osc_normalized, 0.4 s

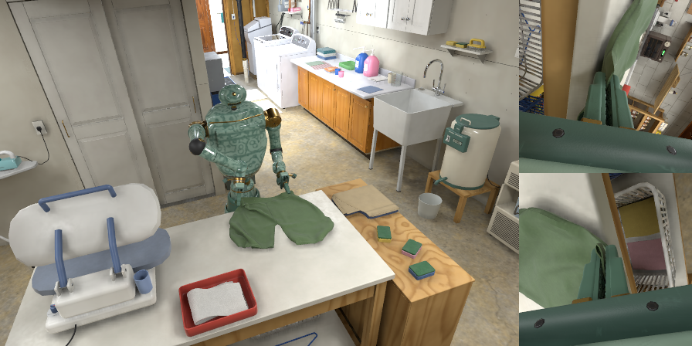R 464 -95 31, 52 -24 -82, -85 0 -53, 4. L 442 218 21, 94 -1 -33, 33 2 94, 3. Base. Camera 2038 -257 1162, -84 16 -51, 23 97 -8

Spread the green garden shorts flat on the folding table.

[0.063, -0.021, -0.004, 0.000, 0.010, 0.000, 1.00, 0.000, 0.000, 0.000, 0.000, 0.000, 0.000, 1.00, 0.000, 0.000, 0.000]
